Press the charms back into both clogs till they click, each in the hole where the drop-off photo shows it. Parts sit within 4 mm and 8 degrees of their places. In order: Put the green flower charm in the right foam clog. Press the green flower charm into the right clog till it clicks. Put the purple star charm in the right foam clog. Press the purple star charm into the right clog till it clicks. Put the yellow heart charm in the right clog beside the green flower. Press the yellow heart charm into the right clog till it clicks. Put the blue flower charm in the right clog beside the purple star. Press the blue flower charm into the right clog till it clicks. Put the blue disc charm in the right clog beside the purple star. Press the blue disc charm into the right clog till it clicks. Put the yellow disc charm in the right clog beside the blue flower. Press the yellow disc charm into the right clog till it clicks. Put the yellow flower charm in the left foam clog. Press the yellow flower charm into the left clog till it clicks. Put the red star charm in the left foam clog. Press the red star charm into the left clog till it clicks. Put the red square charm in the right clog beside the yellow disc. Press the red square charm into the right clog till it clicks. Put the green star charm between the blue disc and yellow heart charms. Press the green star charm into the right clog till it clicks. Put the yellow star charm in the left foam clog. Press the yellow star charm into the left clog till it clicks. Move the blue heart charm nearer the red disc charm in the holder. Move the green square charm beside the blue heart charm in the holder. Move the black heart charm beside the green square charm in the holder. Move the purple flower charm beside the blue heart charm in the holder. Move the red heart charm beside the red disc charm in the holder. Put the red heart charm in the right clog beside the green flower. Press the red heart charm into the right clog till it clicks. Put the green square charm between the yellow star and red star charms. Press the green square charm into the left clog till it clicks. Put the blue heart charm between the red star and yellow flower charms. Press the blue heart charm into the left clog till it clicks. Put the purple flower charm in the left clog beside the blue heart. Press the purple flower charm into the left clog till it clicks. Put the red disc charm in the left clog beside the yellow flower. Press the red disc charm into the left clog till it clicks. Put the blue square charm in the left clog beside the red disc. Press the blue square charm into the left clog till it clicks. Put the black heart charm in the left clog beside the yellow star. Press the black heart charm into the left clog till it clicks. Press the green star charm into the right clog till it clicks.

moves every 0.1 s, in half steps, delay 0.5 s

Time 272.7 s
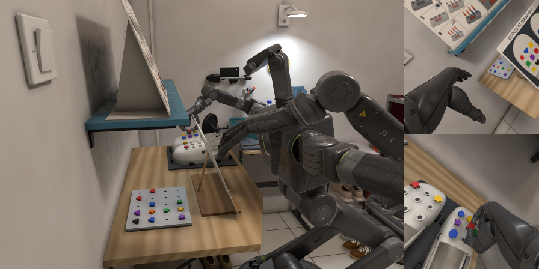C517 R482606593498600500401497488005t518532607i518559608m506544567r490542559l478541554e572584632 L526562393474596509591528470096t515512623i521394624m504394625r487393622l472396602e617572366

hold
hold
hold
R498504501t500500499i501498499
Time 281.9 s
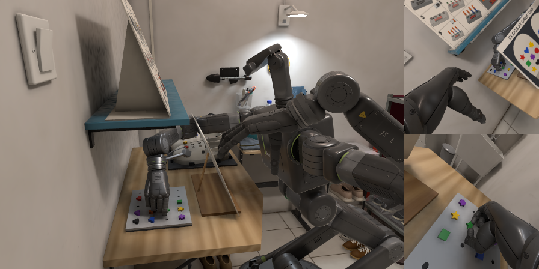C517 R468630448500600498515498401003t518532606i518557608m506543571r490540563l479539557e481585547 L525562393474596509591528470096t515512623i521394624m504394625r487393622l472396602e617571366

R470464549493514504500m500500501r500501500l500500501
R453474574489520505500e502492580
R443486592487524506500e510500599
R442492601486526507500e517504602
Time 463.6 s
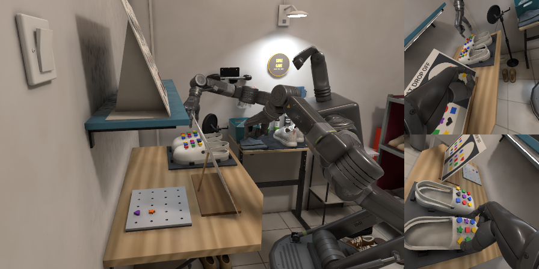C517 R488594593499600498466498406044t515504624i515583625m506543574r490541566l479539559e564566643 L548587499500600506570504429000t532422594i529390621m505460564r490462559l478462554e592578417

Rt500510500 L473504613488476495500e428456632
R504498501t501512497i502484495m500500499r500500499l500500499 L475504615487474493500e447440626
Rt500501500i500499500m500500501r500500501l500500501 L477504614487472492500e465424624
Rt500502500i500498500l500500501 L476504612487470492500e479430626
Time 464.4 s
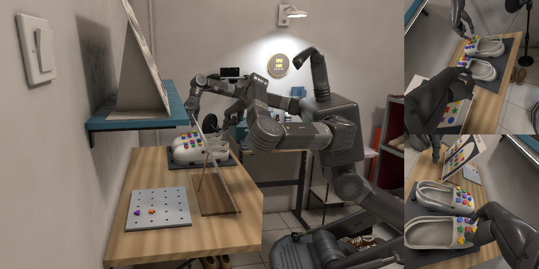C517 R488594594499600498466498406007t515530624i516560625m506543574r490541565l479539559e564566643 L534588544507599491587489452000t532422594i529390621m505460564r490462559l478462554e547566463

Ri499504501 L454530586e507510596
L453542569e509510570
R503496497i499500500 L458552547e505518549
L467556529e499528532
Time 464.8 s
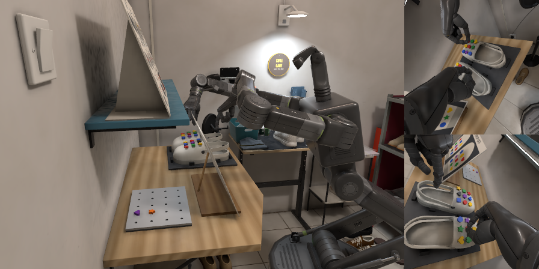C517 R488594594499600498466498406000t516539622i518551622m506543573r490540565l479539559e564566643 L529590566517597484594479472000t532422594i529390621m505460564r490462559l478462554e544554489

R504498499 L479554515e495532516
L487542506e496524508
L496524501
hold
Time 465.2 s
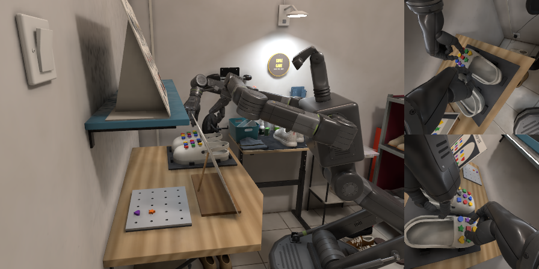C517 R488594594499600498466498406008t515531625i516563626m506543574r490540566l478539560e564566644 L520596584521596482595475480000t532422594i529390621m505460564r490462559l478462554e546553509

hold
hold
hold
hold
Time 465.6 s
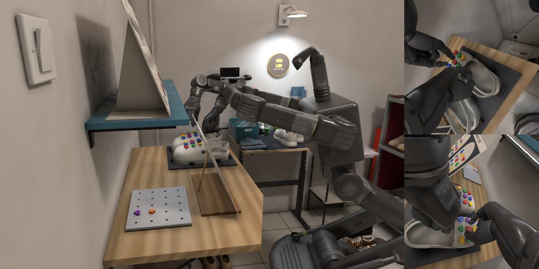C517 R489594594499600498466498406008t515530625i515563626m506543574r490540566l478539560e564566644 L515607589521596483595475479000t532422594i529390621m505460564r490462559l478462554e546558514

R503498495 L503496497
hold
R503498495 L503496497
hold
hold
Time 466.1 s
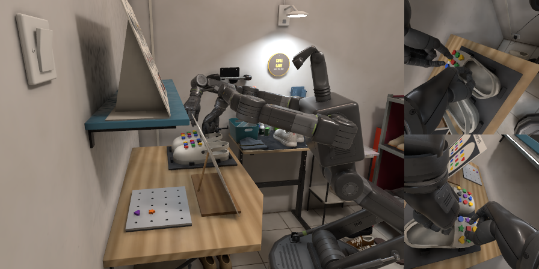C517 R489594594499600498466498406008t515530625i515563626m506543574r490540566l478539560e565566644 L515608589521596483595476479000t532422594i529390621m505460564r490462559l478462554e546559514

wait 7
L497502499
L496506499
L496510499
L496508499
L496508499
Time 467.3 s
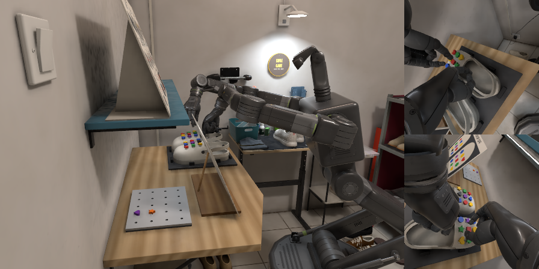C517 R489594594499600498466498406008t515530625i515563626m506543574r490540566l478539560e564566644 L515608589521596483595476479000t532422594i529390621m505460564r490462559l478462554e546558513

L497508499
L499510498
L499510498
L501510497
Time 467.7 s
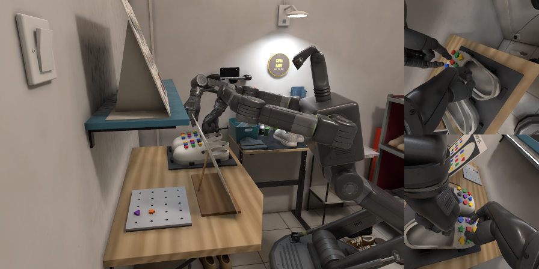C517 R489594594499600498466498406008t515530625i515563626m506543574r490540566l478539560e565566644 L514609589521596483595476479000t532422594i529390621m505460564r490462559l478462554e546559514

L501510497
L501510497
L501510497
L501510497
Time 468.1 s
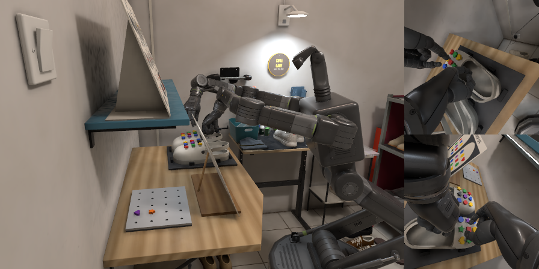C517 R489594594499600498466498406008t515530625i515563626m506543574r490540566l478539560e565566644 L513612589521596483595476479000t532422594i529390621m505460564r490462559l478462554e545561514

L501510497
L501510497
L501510497
L501510497
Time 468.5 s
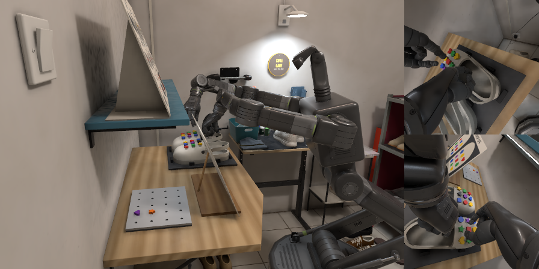C517 R489594594499600498466498406008t515530625i515563626m506543574r490540566l478539560e565566644 L513614589521596483595476479000t532422594i529390621m505460564r490462559l478462554e545562514

L501496497
hold
hold
L504498499
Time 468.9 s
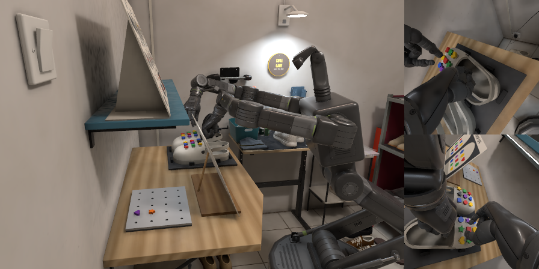C517 R489594594499600498466498406008t515530625i515563626m506543574r490540566l478539560e565566644 L513617589521596483595476479000t532422594i529390621m505460564r490462559l478462554e545564514

hold
hold
L499496496
L494498495502498499500
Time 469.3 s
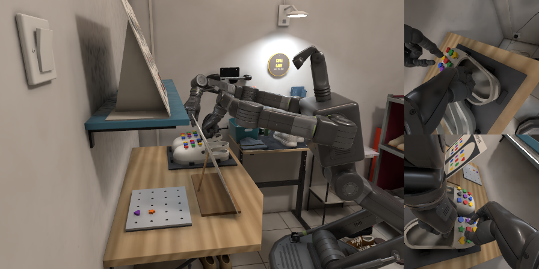C517 R489594594499600498466498406008t515530625i515563626m506543574r490540566l478539560e564566644 L512617589521596483595476479000t532422594i529390621m505460564r490462559l478462554e545564514

L495502497
L499506498
L501508497
L503512497i500499500
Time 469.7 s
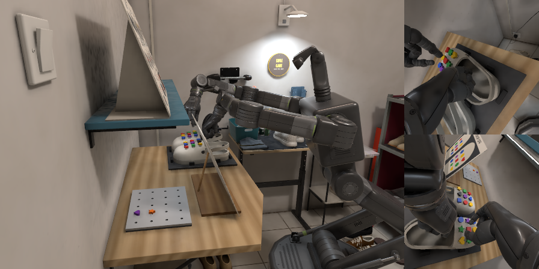C517 R489594594499600498466498406008t515530625i515563626m506543574r490540566l478539560e565566644 L513616589521596483595476479000t532422594i529390621m505460564r490462559l478462554e545564514

hold
hold
hold
hold
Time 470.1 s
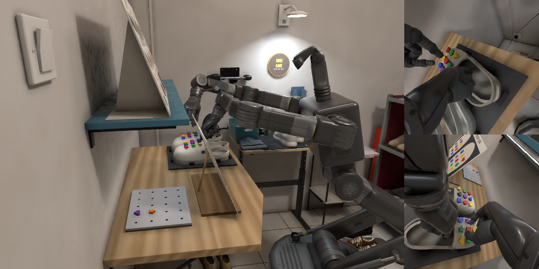C517 R489594594499600498466498406008t515530625i515563626m506543574r490540566l478539560e565566644 L512617589521597485595476480000t532422594i529391621m505460564r490462559l478462554e545564514

L501506496
R501502497 L501508496i500499500
R502510499498500501500 L501512496
R502518499496500501500 L501514496
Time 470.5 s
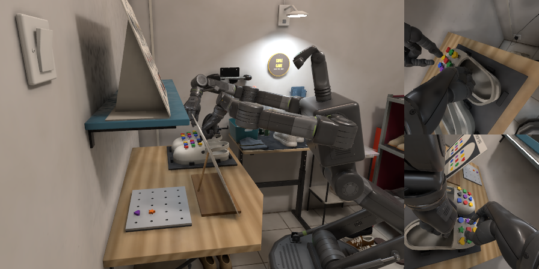C517 R489594594499600498466498406008t515530625i515563626m506543574r490540566l478539560e564566644 L512617589520597485595477479000t532422594i529390621m505460564r490462559l478462554e545565513

R502522499496500501500 L501516496
R499522498496500501500 L501518496
R499522498496500501500 L503518495
R500516500 L502518493i500498499
R500506500499500503500
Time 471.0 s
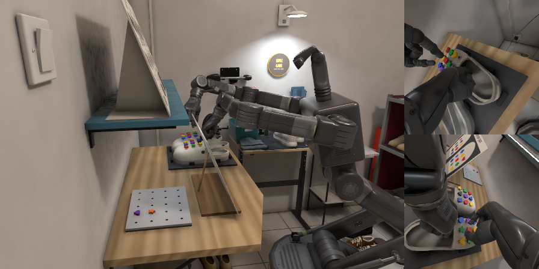C517 R489596594499600497466497406008t515530625i515563626m506543574r490540566l478539560e565568645 L512618589519597485595478479000t532422594i529390622m505460564r490462559l478462554e545565513

L500516494
R501498497500500500500
hold
hold
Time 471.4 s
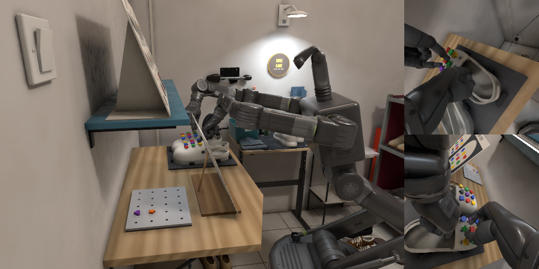C517 R489600594498600494466494406008t515530625i515563626m506543574r490540566l478539560e565570646 L512618590518597486595479479000t532422594i529390622m505460564r490462559l478462554e544565513

hold
Li499498499
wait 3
Li499499500
R497500499
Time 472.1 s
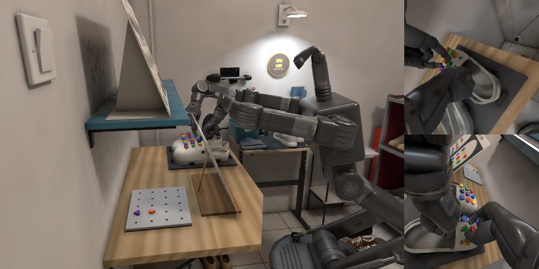C517 R489601594498600494466494406008t515530625i515563626m506543574r490540566l478539560e565571646 L512619590518597486595479479000t532422594i529390621m505460564r490462559l478462554e544565513

hold
hold
hold
Li499498500
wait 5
R500500500
R500504500 Li500497499
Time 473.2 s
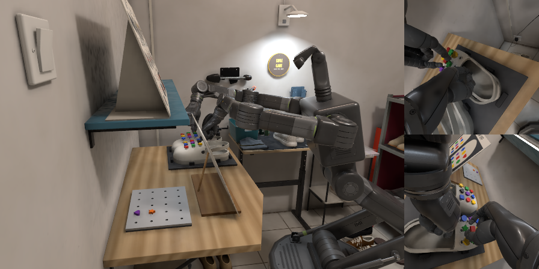C517 R489601594497600494466494406008t515530625i515563626m506543574r490540566l478539560e565571646 L512618590518597486595479478000t532422594i529390622m505460564r490462559l478462554e544565513

R501510502
R500512500
R500510500 Li500497498
R501508497 Li500496498
R501506497 Li499497498
R499506498
R499506498
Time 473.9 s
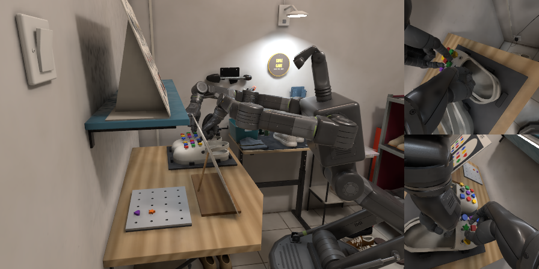C517 R489602594498600494466494406008t515530625i515563626m506543574r490540566l478539560e565572646 L512618590518597486595479478000t532422594i529390622m505460564r490462559l478462554e544565513

R499506498
hold
R499498498 L499498498500500500500
Li499497500
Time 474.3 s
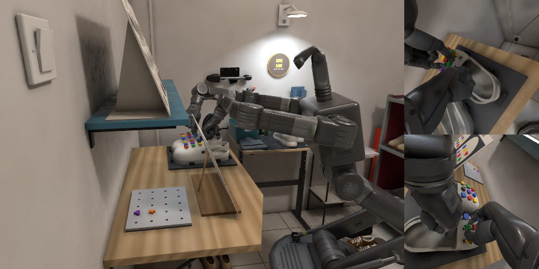C517 R489604594498600494466494406007t516531625i515563626m506543574r490540566l478539560e565573647 L512619590518597486595479478000t532422594i529390621m505460564r490462559l478462554e544566513

Rt498499500
R504496499 Li501501501
L503500497
Rt497499499
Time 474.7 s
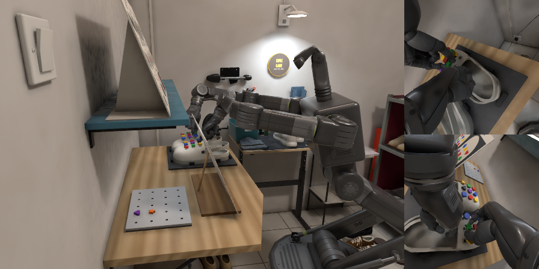C517 R489605594498600494466494406007t516531625i515563626m506543574r490540566l478539560e565574647 L512619590518597486595479478000t532422594i529390620m505460564r490462559l478462554e544566513

hold
hold
Rt497499500 Li500502501
hold
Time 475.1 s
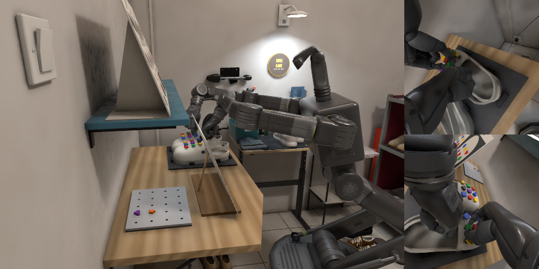C517 R488605594498600494466494406007t516531624i515563626m506543574r490540566l478539560e566573647 L511618590517598486596480478000t532422594i529388621m505460564r490462559l478462554e544565513

hold
Rt497499501 Li500503501
Li500504501
hold
hold
Li500504501
Rt497498500 Li500505501
hold
Li500505502
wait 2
Li500506502
hold
Li500507503
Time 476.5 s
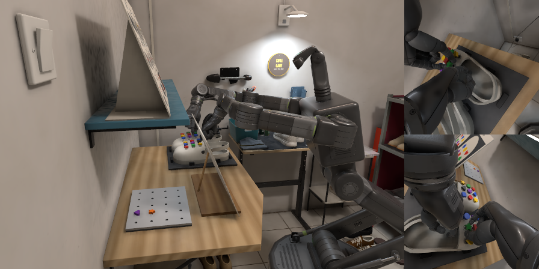C517 R489605594498600494466494406007t515531624i515563626m506543574r490540566l478539560e566573647 L511618590517598487596480479000t532422594i529389620m505460564r490462559l478462554e544565513

hold
Rt498502500i500497500 Li499507503
R500498500t499505500i500495500
R501498502500498500500t500505500i501494500
Rt500505500i501494500
Rt499502499i500496499
Rt499507498i501491497m500500499r500500498l501500499
R502498499t500508497i502491496m500500497r500500497l501500497
Rt500509497i502490496r500500497 Li500507502
Rt501510497i502489496m500500497r500500497l501500497
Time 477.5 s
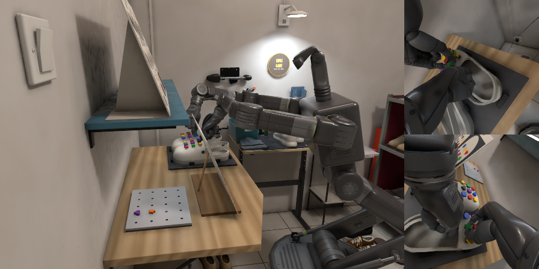C517 R488605595498600494466493406002t516534625i516560626m506543574r490540566l478539560e566573647 L511618590517598487596480479000t532422594i529389621m505460564r490462559l478462554e544565513

Rt500505499i501493498m500500497r500500497l501500497
Rt500505498i501492497m500500497r500500497
Ri501493498m500500497r500500497l500500498 Li499507502
Rm500500497r500501498l500501498
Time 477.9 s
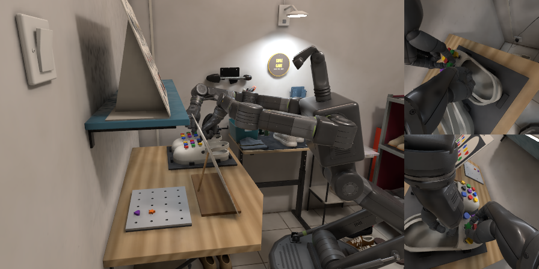C517 R488605595498600494466494406000t516536624i516558626m506544571r490540563l479539557e566574647 L511618590517598487596480478000t532422594i529390621m505460564r490462559l478462554e544565513

Rt500507498i501491497m500500497r500501498
Rt500506499i501492498m500500497
Rt500507498i501490497r499501498l500501499
Rt500509497i501489496m500501498
Rt500505498i501493497l500501499 Li499505502
Rt500506498i501491497r500501499
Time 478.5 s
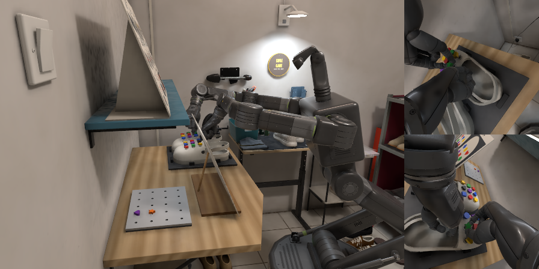C517 R488605595498600494466493406001t516536624i516559626m506544567r490540559l479540553e566574647 L511618590517598487596480478000t532422594i529391621m505460564r490462559l478462554e544565513

Rt501508498i502490497
Rt501510497i502489496m500500499r500501499
Rt501512496i502486495r500501499l500500499
Rt501513496i502485495 L503496497496500493500
L503492497493500490500
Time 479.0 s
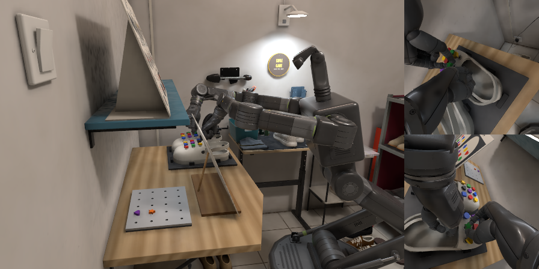C517 R488605595498600494466493406001t516536624i516558626m506545564r490542557l478541552e566574647 L511618590517598487596480478000t532422594i529391622m505460564r490462559l478462554e544565513

L504492499493500490500
L504496499496500495500i500503501
Li500502500
Li501501500
L501498497
Rt500506498i501492497l500501500
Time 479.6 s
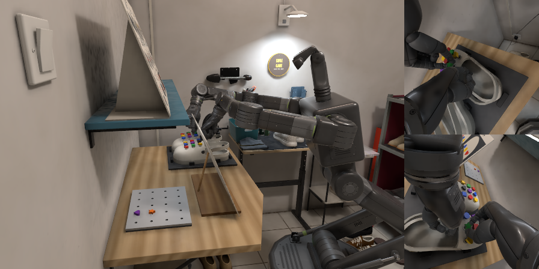C517 R488605595498600494466493406000t516536624i516558626m506545563r490543556l478541551e566573647 L511617590521596483595475479000t532422594i528393622m505460564r490462559l478462554e545565515

Rt500505499i501493498
Rm500500501r500500501l501500501 Li500499500
hold
Rt501505498m500500502 Li501498499
hold
Rr500500501l500500501 Li501498499
Rt501507498i502491497
Rt501512497i502486495
Rt502514496i503484494m500500499r500500499l500500499 Li501497499
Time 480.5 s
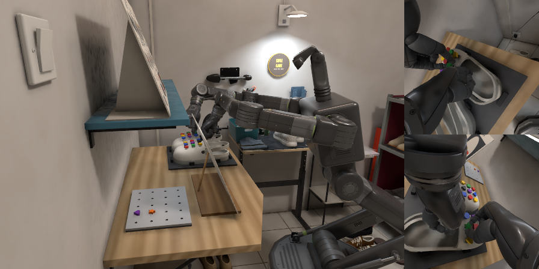C517 R488605595498600494466493406001t516535624i516558626m506545565r490543558l478542552e566573647 L512617590522596483595475479000t532422594i529392622m505460564r490462559l478462554e545565515

Rt502515495i503484494
Rm500500498r500500498 Li501497499
Rt501514495i502483493
Li501497499
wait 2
Li500498500
L501502497
R502496499 L501506497
Rt502516495i503482493 L501508497i500496498
Rt503519493i504479491 L501512497i500497498
